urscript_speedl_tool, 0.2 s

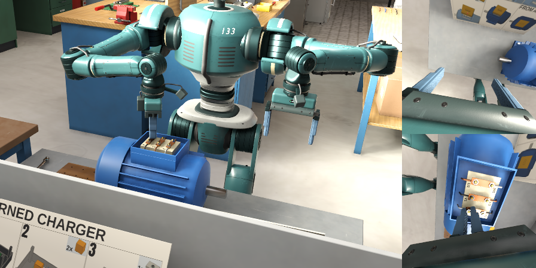R -112 593 1212, 0 100 0, 11 0 -99, 9. L 265 525 1101, -1 100 0, -95 -1 31, 110. Base. Camera 850, 2 44 90, 100 -5 0

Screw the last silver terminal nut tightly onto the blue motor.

speedl(in_tool([0.000, 0.000, 0.000, 0.00, 0.00, 0.10]), a=5) # right
rq_move(211) # right
speedl(in_tool([0.000, 0.000, 0.000, 0.00, 0.00, 0.00]), a=5) # left
rq_move(0) # left
set_base([0.000, 0.000, 0.00])
